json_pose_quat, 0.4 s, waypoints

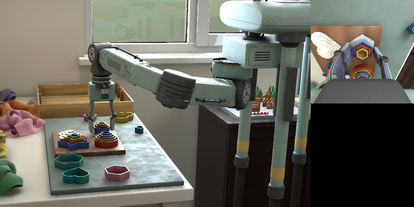R 652 -82 64, 0 0 -100, -100 1 0, 59. Base. Camera 872 1527 547, -24 -94 -24, -97 24 2
{"arm": {"position": [0.652, -0.082, 0.064], "rotation": [0.000, -0.705, 0.709, 0.000], "gripper": 0.059}, "base": [0.000, 0.000, 0.000]}

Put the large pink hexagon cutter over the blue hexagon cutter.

{"arm": {"position": [0.652, -0.082, 0.069]}}
